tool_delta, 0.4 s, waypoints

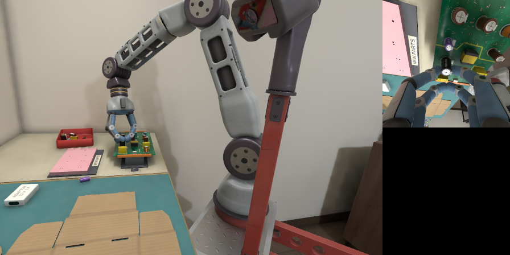R -223 249 690, 19 93 -32, 86 0 51, 15, tips 18 -15 146, 18 16 146, -18 6 143, -18 -5 143. Base. Camera 1129, 2 26 96, 100 -8 0

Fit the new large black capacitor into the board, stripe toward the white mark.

R501499506500500500485t500517492i500474488m500485492r500514492 B500500500
